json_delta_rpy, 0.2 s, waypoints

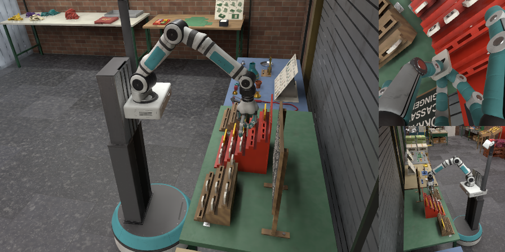R 632 -141 287, 6 -1 -100, 99 -8 6, 5, tips 0 -10 146, 90 -29 145, 6 9 147, -6 9 146, -89 -29 145. Base. Camera 569 -1501 1144, -15 83 -54, 99 15 -5

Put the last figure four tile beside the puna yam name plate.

{"arm": {"position": {"x": 29.4, "y": 90.8, "z": -14.0}, "rotation": {"roll": -0.6, "pitch": -2.3, "yaw": -0.2}, "grip": 0.00, "thumb": {"thumb_x": 0.0, "thumb_y": 13.7, "thumb_z": -8.2}, "index": {"index_x": -0.3, "index_y": 0.2, "index_z": 0.2}, "middle": {"middle_x": -7.7, "middle_y": -11.1, "middle_z": -7.8}, "ring": {"ring_x": 6.9, "ring_y": -10.2, "ring_z": -6.7}, "little": {"little_x": 0.3, "little_y": 0.2, "little_z": 0.1}}, "base": {"forward": 0.0, "left": -0.3, "turn_left": 0.0}}
